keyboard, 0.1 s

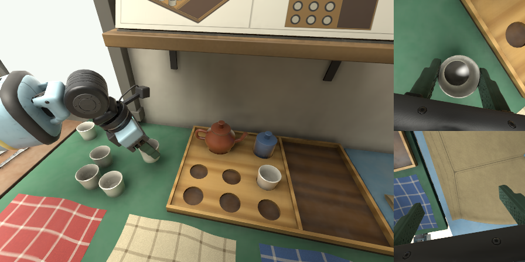R 522 179 49, 0 100 0, 98 0 -20, 110. L -128 351 349, 36 90 23, 54 0 -84, 54. Base. Head 12 40. Camera 1205, 0 64 76, 100 0 0

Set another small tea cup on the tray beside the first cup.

L> d21 s5 x2
